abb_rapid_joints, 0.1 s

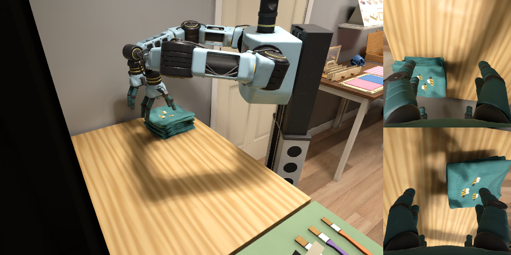R joints 97 12 -107 61 -74 85 4, 551 -78 183, -10 -5 -99, -74 -67 11, 112, tips 19 -66 131, 19 66 131, -19 66 131, -19 -66 131. L joints 103 23 -109 94 106 -71 -72, 459 32 183, -5 -10 -99, 75 65 -10, 112, tips 18 66 131, 19 -66 131, -19 -66 131, -19 66 131. Torso joints 722. Base. Camera 244 971 651, 7 -86 -50, -100 -8 0
T_ROB_R: MoveAbsJ [96.7,11.8,-107.3,60.7,-74.3,85.4,4.3], vmax, fine, tool0;
T_ROB_R: g_MoveTo 111.7;
T_ROB_R: Set_thumb [18.7,-66.4,131.1];
T_ROB_R: Set_index [18.6,66.1,130.9];
T_ROB_R: Set_middle [-18.6,66.1,130.9];
T_ROB_R: Set_ring [-18.6,-66.5,131.0];
T_ROB_L: MoveAbsJ [102.6,22.5,-109.5,94.0,105.6,-70.8,-72.3], vmax, fine, tool0;
T_ROB_L: g_MoveTo 111.7;
T_ROB_L: Set_thumb [18.1,65.6,131.2];
T_ROB_L: Set_index [18.6,-66.0,131.0];
T_ROB_L: Set_middle [-18.6,-65.9,130.9];
T_ROB_L: Set_ring [-18.6,66.3,131.0];
Set_torso [721.5];
Set_base [0.0,0.0,0.0];

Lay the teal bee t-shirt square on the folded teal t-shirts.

T_ROB_R: MoveAbsJ [98.0,10.5,-106.5,62.5,-73.9,85.1,8.8], vmax, fine, tool0;
T_ROB_R: Set_thumb [18.7,-65.7,131.1];
T_ROB_R: Set_index [18.6,66.0,131.0];
T_ROB_R: Set_middle [-18.6,66.2,130.9];
T_ROB_R: Set_ring [-18.6,-66.4,131.1];
T_ROB_L: MoveAbsJ [105.3,28.7,-110.4,100.7,105.0,-72.2,-73.8], vmax, fine, tool0;
T_ROB_L: Set_thumb [18.2,65.6,131.3];
T_ROB_L: Set_index [18.6,-65.9,131.0];
T_ROB_L: Set_middle [-18.6,-66.1,130.9];
T_ROB_L: Set_ring [-18.6,66.3,131.1];
Set_torso [720.2];
Set_base [0.0,0.1,0.0];
